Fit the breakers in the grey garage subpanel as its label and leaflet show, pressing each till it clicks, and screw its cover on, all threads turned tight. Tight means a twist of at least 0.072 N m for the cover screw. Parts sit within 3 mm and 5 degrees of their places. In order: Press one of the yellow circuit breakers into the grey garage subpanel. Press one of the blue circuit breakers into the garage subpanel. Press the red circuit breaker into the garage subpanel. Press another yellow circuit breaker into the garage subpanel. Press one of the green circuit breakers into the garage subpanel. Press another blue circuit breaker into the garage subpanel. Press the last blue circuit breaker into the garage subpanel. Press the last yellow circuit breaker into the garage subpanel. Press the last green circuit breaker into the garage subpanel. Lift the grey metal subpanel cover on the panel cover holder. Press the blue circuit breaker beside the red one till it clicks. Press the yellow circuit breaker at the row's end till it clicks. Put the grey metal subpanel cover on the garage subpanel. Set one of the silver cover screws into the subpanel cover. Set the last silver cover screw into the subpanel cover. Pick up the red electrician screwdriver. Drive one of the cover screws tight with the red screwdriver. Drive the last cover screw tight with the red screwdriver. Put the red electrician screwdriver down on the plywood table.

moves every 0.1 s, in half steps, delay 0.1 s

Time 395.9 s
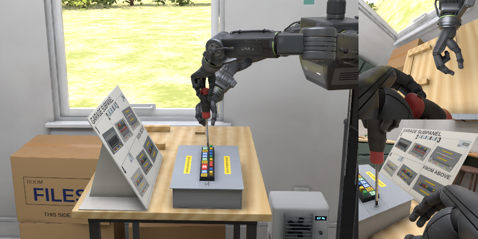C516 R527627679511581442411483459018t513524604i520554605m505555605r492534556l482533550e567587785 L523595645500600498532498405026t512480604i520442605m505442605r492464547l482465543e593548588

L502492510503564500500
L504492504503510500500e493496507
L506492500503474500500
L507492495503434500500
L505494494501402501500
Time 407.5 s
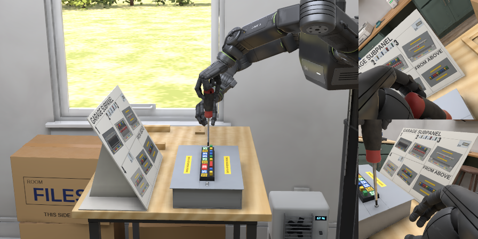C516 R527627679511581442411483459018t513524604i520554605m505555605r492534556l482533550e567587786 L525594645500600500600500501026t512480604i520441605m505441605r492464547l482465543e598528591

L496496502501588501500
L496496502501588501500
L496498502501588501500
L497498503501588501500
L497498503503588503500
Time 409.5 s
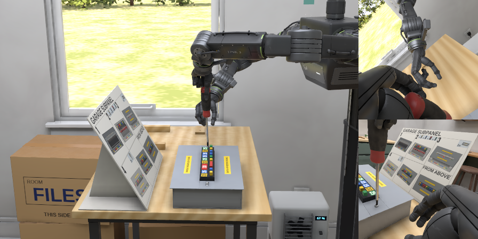C516 R527627679511581442411483459018t513524604i520554605m505555605r492534556l482533550e567587786 L524594646500600500500500400026t512480604i520441605m505441605r492464547l482465543e588548593

hold
L501500501
L501502501
hold
hold
hold
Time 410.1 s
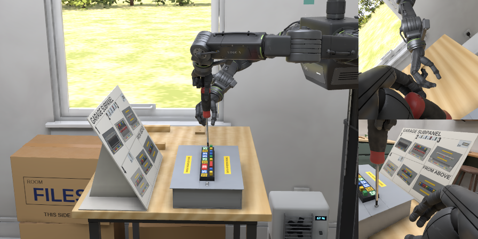C516 R527627679511581442411483459018t513524604i520554605m505555605r492534556l482533550e567587786 L523595646500600500500500400026t512480604i520441605m505441605r492464547l482465543e588548593

L503500500
hold
Le496496504
L501500501
hold
Lt500480494
hold
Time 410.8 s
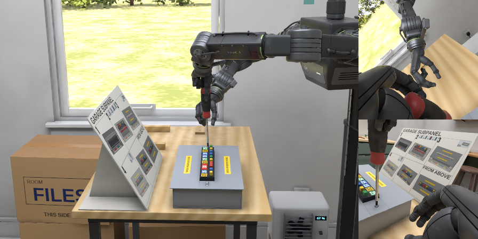C516 R527627679511581442411483459018t513524604i520554605m505555605r492534556l482533550e567587786 L523595646500600500500500400026t512480604i520441605m505441605r492464547l482465543e588547593

hold
L503486500
L501474501500494500500
L500470500500460500500
L500476500500422500500e542464468
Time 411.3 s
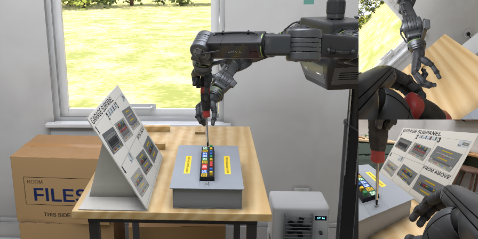C516 R527627679511581442411483459018t513524604i520554605m505555605r492534556l482533550e567587786 L523593646500600500502500400026t511480604i520442605m505441605r492464547l482465543e589546592

L503484497500392500500e556450462
L506490500500376500500e557436470
L507492501501372501500t503481495e549420488
L507494504501370501500e534422504
L507494504503372503500e518438513
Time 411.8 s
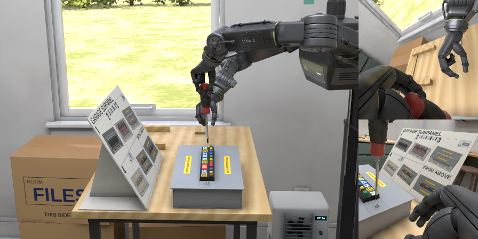C516 R527627679511581442411483459018t513524604i520554605m505555605r492534556l482533550e567587786 L523591646501600498569498428026t511480604i520442605m505441605r492464547l482465543e599534588

L506494505502370504500e496454526
L503494506502370504500e477460541
L502494507499368504500
L502494507499368504500e447456579
L502494507497374503500e445452593
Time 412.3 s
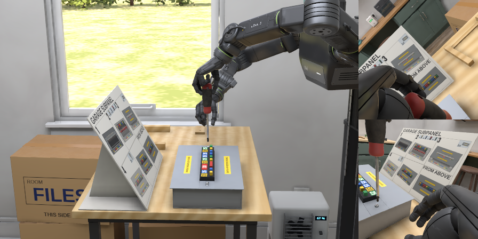C516 R527627679511581442411483459018t513524604i520554605m505555605r492534556l482533550e567587785 L524591646502600501600498506026t512480604i520442605m505441605r492464547l482465543e596525595

L503494506497408503500
L503494503496446502500
L504496501496476502500
hold
hold
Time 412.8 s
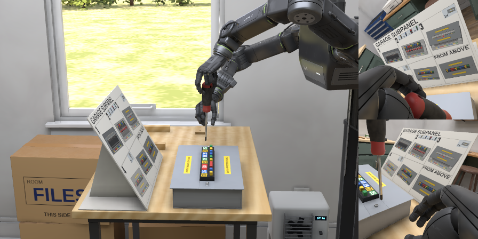C516 R527627679511581442411483459018t513524604i520554605m505555605r492534556l482533550e567587786 L524590647500600500585500553026t512480604i520442605m505441605r492464547l482465543e591520605

hold
hold
L508504497
L515506492
L517508491
L514506494
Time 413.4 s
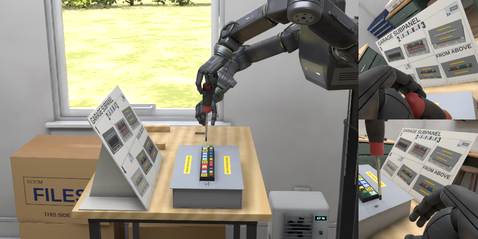C516 R527627679511581442411483459018t513524604i520554605m505555605r492534556l482533550e567587786 L525591647500600500585500553026t512480604i520442605m505441605r492464547l482465543e591520604

L508506497
L504504498
L501506499
L501506499
L503506497
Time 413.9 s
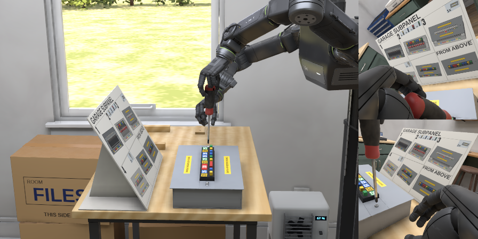C516 R527627679511581442411483459018t513524604i520554605m505555605r492534556l482533550e567587786 L526592646500600500584500553026t512480604i520442605m505441605r492464547l482465543e591521603

L503506497
L503506500
L503506500
L501504501500502500500
L501502501500508500500
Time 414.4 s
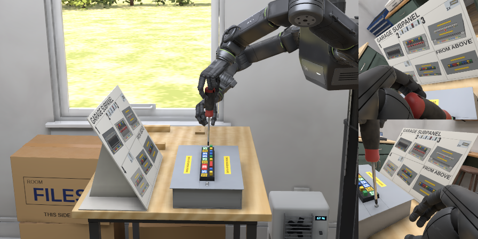C516 R527627679511581442411483459018t513524604i520554605m505555605r492534556l482533550e567587786 L526594645500600500585500553026t512480604i520442605m505441605r492464547l482465543e591522603

L501500499500528500500e512504481
L501498499501552501500e523522456
L500496497501570501500
L498496496501580501500
L498496496500584503500
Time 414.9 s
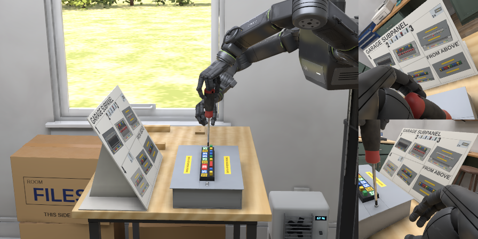C516 R527627679511581442411483459018t513524604i520554605m505555605r492534556l482533550e567587786 L526594646500600500596500529026t512480604i520442605m505441605r492464547l482465543e595525596

L497498497500586503500
L499498499500586503500
L497498500501588501500
L497498500501588501500
L496498502501588501500
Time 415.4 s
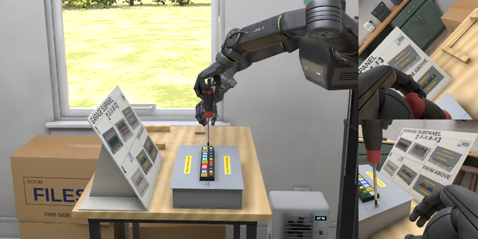C516 R527627679511581442411483459018t513524604i520554605m505555605r492534556l482533550e567587786 L525594645500600500596500471026t512480604i520442605m505441605r492464547l482465543e601531587

L496496502501588501500
L497496503501588501500
L497498503503588500500
L499498504504588501500
L499498504501588501500e461546519
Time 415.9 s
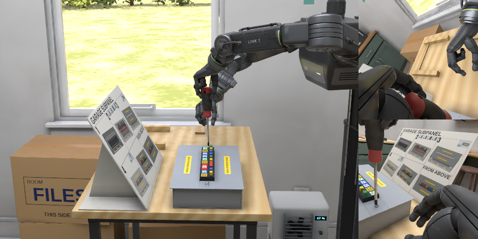C516 R527627679511581442411483459018t513524604i520554605m505555605r492534556l482533550e567587786 L524594645501600499568499427026t512480604i520442605m505441605r492464547l482465543e599540585

L500498506501588501500
L500498506501588501500e448526539
L500498506501582501500t503480494i498509498
L500498506501560501500
L502498504500536500500
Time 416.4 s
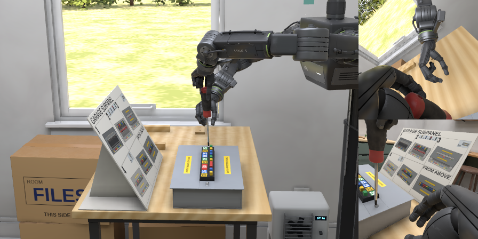C516 R527627679511581442411483459018t513524604i520554605m505555605r492534556l482533550e567587786 L524594646500600500511500401026t512480604i520441605m505441605r492464547l482465543e590547591

hold
hold
hold
hold
L501500501
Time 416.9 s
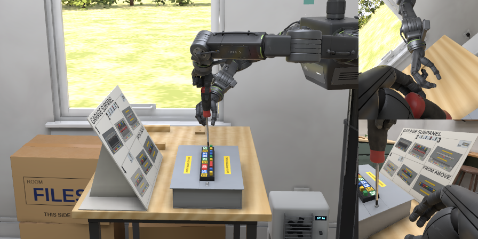C516 R527627679511581442411483459018t513524604i520554605m505555605r492534556l482533550e567587786 L524594646501600500500500400026t513480604i520441606m505442605r492464547l482465543e588548593

L501502501
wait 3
L503500500
L503502500t501480494
hold
hold
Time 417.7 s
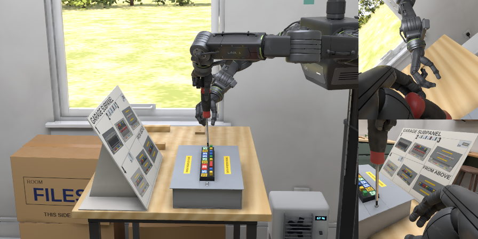C516 R527627679511581442411483459018t513524604i520554605m505555605r492534556l482533550e567587786 L523595646501600500500500400026t512480604i520441606m505442605r492464547l482465543e588548593

hold
L501486501e497488506
L501474501499494501500
L500470500499460501500
L503476500499422501500
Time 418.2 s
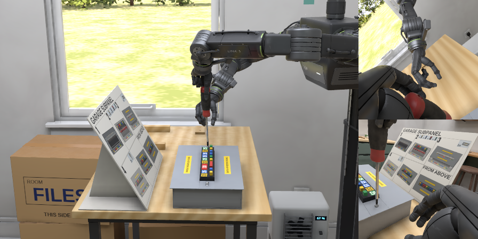C516 R527627679511581442411483459018t513524604i520554605m505555605r492534556l482533550e567587786 L523593646500600500505500400026t512480604i520441606m505441605r492464547l482465543e589546592

L504484498500390500500e559454459
L506490500501376501500e558436469
L504492501503372503500e549420488
L506494503503372503500e533426503
L507494504503372503500e516444512
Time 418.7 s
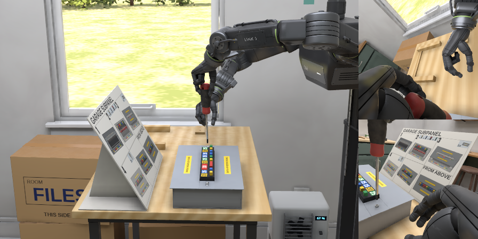C516 R528627679511581442411483459018t513524604i520554605m505555605r492534556l482533550e567587786 L523591645501600498569498428026t512480604i520441606m504441605r492464547l482465543e598537587

L507494507503370503500e496454526
L505494507502370504500
L502494507499368504500
L500494508499368504500e446456578
L500492508497374503500e442452593
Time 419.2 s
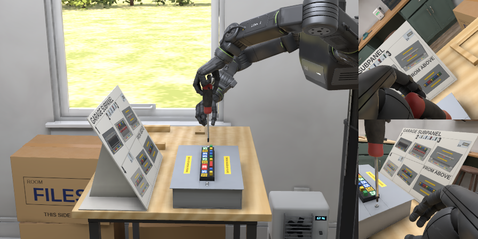C516 R527627679511581442411483459018t513524604i520554605m505555605r492534556l482533550e567587785 L524591647502600501599498515026t512480604i520441606m504441605r492464547l482465543e596525595

L502494507497408503500e456462579
L503496506496446502500
L504496501
Lt500480494
hold
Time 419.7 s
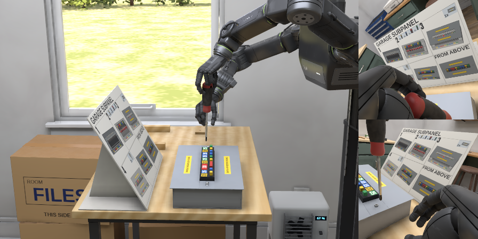C516 R527627679511581442411483459018t513524604i520554605m505555605r492534556l482533550e567587786 L524590648500600500585500553026t512480604i520441606m504441605r492464547l482465543e591520604

hold
hold
L506502497
L511506494
L512506492
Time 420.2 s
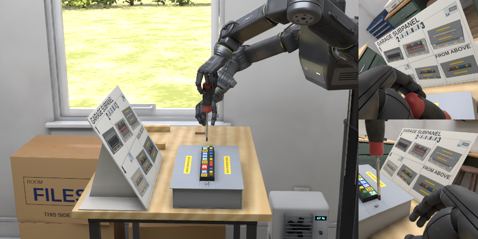C516 R527627679511581442411483459018t513524604i520554605m505555605r492534556l482533550e567587786 L525591647500600500585500553026t511480604i520442606m504441605r492464547l482465543e591520604

L511506494
L507504495
L504504496
L503506497
L501506499
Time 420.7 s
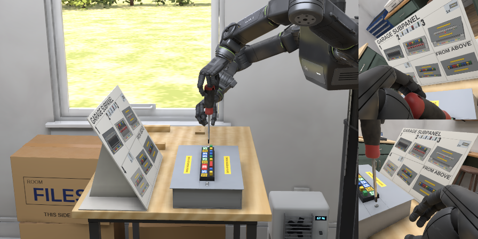C516 R527627679511581442411483459018t513524604i520554605m505555605r492534556l482533550e567587786 L526592646500600500585500553026t511480604i520442606m504441605r492464547l482465543e591521603

L501506499t503480495
L501506499
L501506499
L503506500
hold
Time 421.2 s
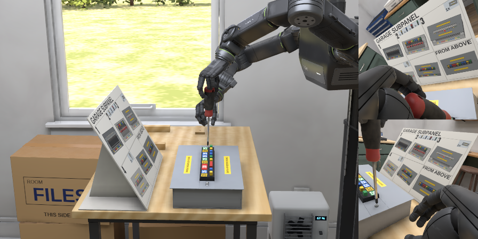C516 R527627679511581442411483459018t513524604i520554605m505555605r492534556l482533550e567587786 L526594646501600500585500553026t512480605i520442606m504442605r492464547l482465543e591522603

L504502501500506503500
L503500500500526503500
L503498500500550503500
L501498499500570500500e531534442
L500496497500580500500
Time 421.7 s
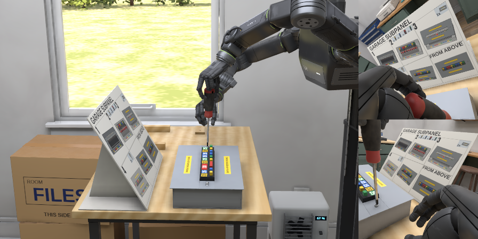C516 R527627679511580442411483459018t513524604i520554605m505555605r492534556l482533550e567587786 L526594646500600500594500535026t512480605i520442606m504442605r492464547l482465543e593524598

L500498497500584500500
L497496497500586503500
L499496499500586503500
L497498500501588501500
L497498500501588501500
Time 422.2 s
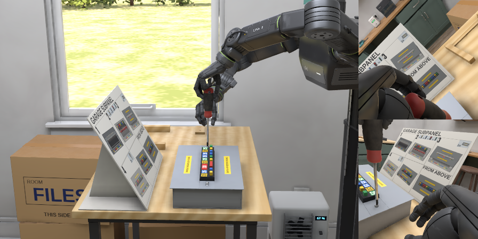C516 R527627679511581442411483459018t513524604i520554605m505555605r492534556l482533550e567587786 L525594645500600499597500478026t512480605i520442606m504442605r492464547l482465543e600531588

L499498501501588501500
L499498501503588503500
L499496501503588503500
L497496503501588501500e479550500
L499498504501588501500
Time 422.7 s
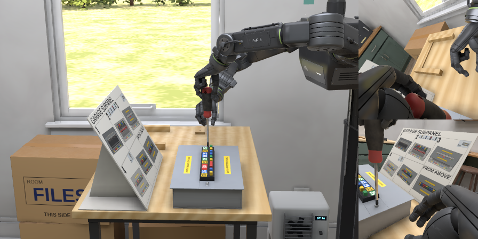C516 R527627679511581442411483459018t513524604i520554605m505555605r492534556l482533550e567587786 L525594645500600500573500431026t512480605i520442606m504442605r492464547l482465543e600538585

L500498506501588501500
L500498506501588501500
L502498504500588500500e451532536
L502498504500584500500e448514545
L502498504500562500500
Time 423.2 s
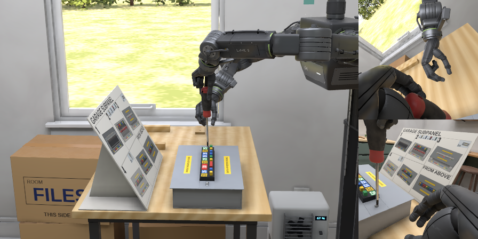C516 R527627679511581442411483459018t513524604i520554605m505555605r492534556l482533550e567587786 L524594646500600500522500402026t512480605i520442606m504442605r492464547l482465543e594546588

hold
hold
hold
hold
hold
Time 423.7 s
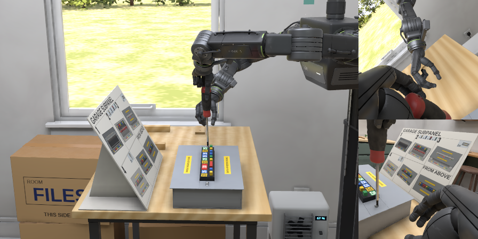C516 R527627679511581442411483459018t513524604i520554605m505555605r492534556l482533550e567587786 L524594646500600500501500400026t512480605i520442606m504442605r492464547l482465543e589547592

L501500501
L501502501
hold
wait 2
L503498500500486500500
L503496500500474500500
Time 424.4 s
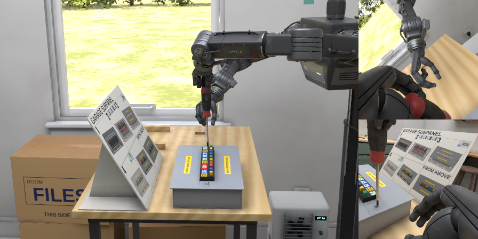C516 R527627679511581442411483459018t513524604i520554605m505555605r492534556l482533550e567587786 L524594646500600500502500400026t512480605i520442606m504442605r492464547l482465543e589547592

L504496498500468500500
L504494498500470500500
L503494500500478500500
L503494500501478501500
L504496501501450501500e529478480
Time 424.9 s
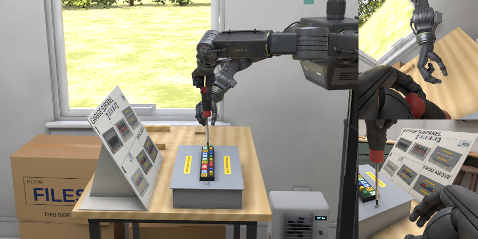C516 R527627679511581442411483459018t513524604i520554605m505555605r492534556l482533550e567587786 L524594646500600500519500402026t512480605i520442606m504442605r492464547l482465543e592546590

L506496500504414501500
L507496498504384501500
L508494497503372503500e545414495
L508494500503370503500e529416510
L507494501503372503500e508446515
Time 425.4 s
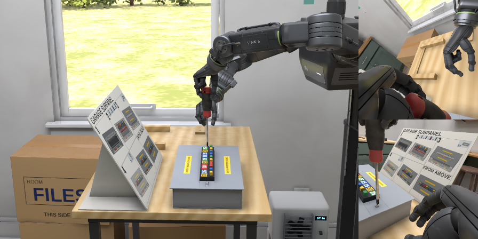C516 R528627679511581442411483459018t513524604i520554605m505555605r492534556l482533550e567587786 L525594645500600500579500439026t512480605i520442606m504442605r492464547l482465543e601534586

L506494503502372504500t501479493i500508498
L504496504500366503500
L503496503500362503500
L504496504499358501500e435458587
L504498504499386501500
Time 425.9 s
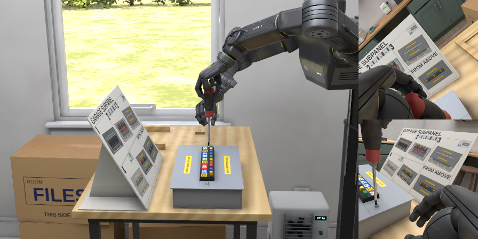C516 R527627679511581442411483459018t513524604i520554605m505555605r492534556l482533550e567587785 L526594645501600501599499514026t511480604i521442605m505441605r492464547l482465543e598529591

L503502503496432502500
L501506501496492502500
L501504499497544500500t503480494i498508498
L501502496499566501500
L501502496499564501500
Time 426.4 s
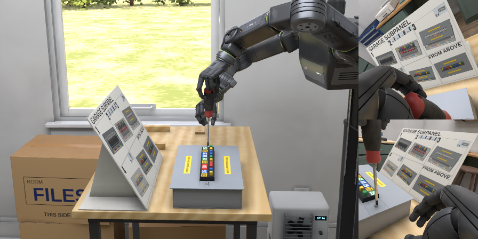C516 R527627679511580442411483459018t513524604i520554605m505555605r492534556l482533550e567587786 L526594646500600500593500538026t511480604i521442605m505441605r492464547l482465543e592525599

L500502497499554501500
L499502499499544501500
L500500500500540500500
L499500499500538500500
L499500499500552500500
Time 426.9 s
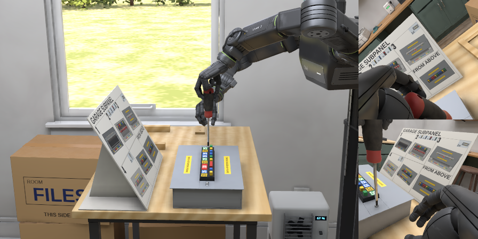C516 R527627679511581442411483459018t513524604i520554605m505555605r492534556l482533550e567587785 L525594646499600500600501505026t512480604i520442605m505441605r492464547l482465543e597529592

L499502499500572500500
L500502500500592500500e520528472
L499502499501604501500
L497502500501610501500
L496502502503612503500
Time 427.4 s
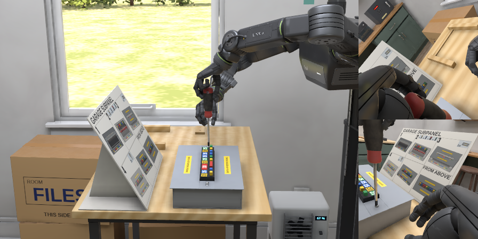C516 R528627679511581442411482459018t513524604i520554605m505555605r492534556l482533550e567587786 L525594646500600500585499447026t512480604i520442605m505442604r492464547l482465543e600535586

L497502503503612503500
L499502504503612503500
L499502504501612501500e444552532
L500502506500612500500e439532547
L500502506501592499500
